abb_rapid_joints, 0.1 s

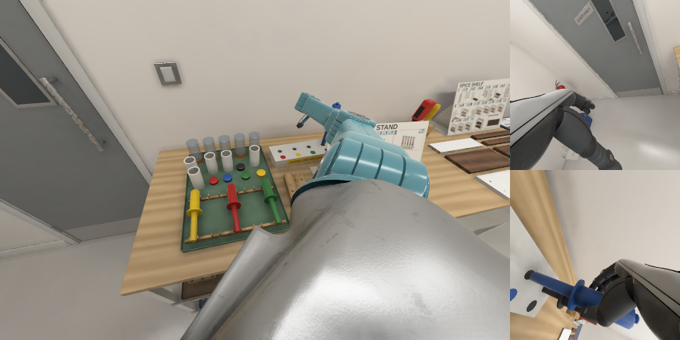R joints 5 72 5 47 7 -68 20, 163 -894 201, -75 -37 -55, 44 -90 0, 30, tips 15 25 124, 21 69 125, 4 69 125. L joints 104 56 -50 98 78 -109 35, 458 334 529, 0 0 -100, -100 0 0, 96, tips 15 12 123, 21 -106 124, 4 -106 125. Torso joints 420. Base. Head -58 46. Camera 78 -68 618, 37 -59 -72, -85 -53 0
T_ROB_R: MoveAbsJ [4.6,71.5,4.7,47.1,6.8,-68.2,19.9], vmax, fine, tool0;
T_ROB_R: g_MoveTo 29.6;
T_ROB_R: Set_thumb [14.8,24.6,124.1];
T_ROB_R: Set_index [21.1,69.1,125.5];
T_ROB_R: Set_middle [3.8,69.4,125.4];
T_ROB_L: MoveAbsJ [104.4,55.9,-50.2,97.8,77.8,-109.3,34.9], vmax, fine, tool0;
T_ROB_L: g_MoveTo 96.0;
T_ROB_L: Set_thumb [15.1,12.0,123.1];
T_ROB_L: Set_index [21.2,-105.7,124.2];
T_ROB_L: Set_middle [4.1,-106.2,125.3];
Set_torso [419.9];
Set_base [0.0,0.0,0.0];
Set_head [-58.1,45.8];

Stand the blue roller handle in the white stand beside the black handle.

T_ROB_R: MoveAbsJ [6.4,70.2,3.3,45.5,5.4,-67.0,20.6], vmax, fine, tool0;
T_ROB_R: g_MoveTo 14.8;
T_ROB_R: Set_thumb [18.1,56.5,112.0];
T_ROB_R: Set_index [20.2,46.6,117.7];
T_ROB_R: Set_middle [4.3,57.1,121.3];
Set_base [-0.1,-0.1,0.0];
